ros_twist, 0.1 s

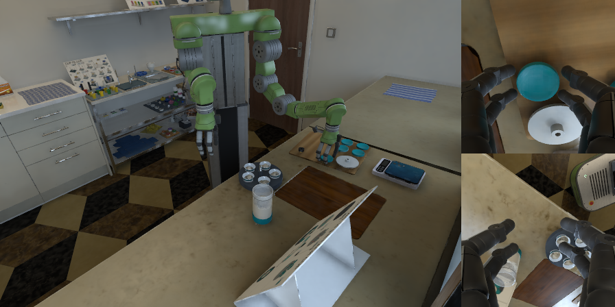R 561 -215 235, -1 0 -100, -92 40 1, 57, tips 18 -37 146, 18 36 147, -18 36 147, -18 -36 147. L 491 360 27, 0 0 -100, -49 87 0, 57, tips 18 37 147, 18 -37 146, -18 -36 146, -18 36 147. Base. Camera 1434 -332 759, -82 19 -54, 25 97 -5

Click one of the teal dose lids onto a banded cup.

right_twist: {linear: {x: 0.000, y: 0.000, z: 0.000}, angular: {x: 0.00, y: 0.00, z: 0.00}}
right_gripper: {position: 0.057}
right_thumb: {thumb_x: 0.000, thumb_y: 0.000, thumb_z: 0.000}
right_index: {index_x: 0.000, index_y: 0.000, index_z: 0.000}
right_middle: {middle_x: 0.000, middle_y: 0.000, middle_z: 0.000}
right_ring: {ring_x: 0.000, ring_y: 0.000, ring_z: 0.000}
left_twist: {linear: {x: 0.000, y: 0.000, z: 0.000}, angular: {x: 0.00, y: 0.00, z: 0.00}}
left_gripper: {position: 0.058}
left_thumb: {thumb_x: 0.000, thumb_y: 0.000, thumb_z: 0.000}
left_index: {index_x: 0.000, index_y: 0.000, index_z: 0.000}
left_middle: {middle_x: 0.000, middle_y: 0.000, middle_z: 0.000}
left_ring: {ring_x: 0.000, ring_y: 0.000, ring_z: 0.000}
cmd_vel: {linear: {x: 0.000, y: 0.000}, angular: {z: 0.00}}
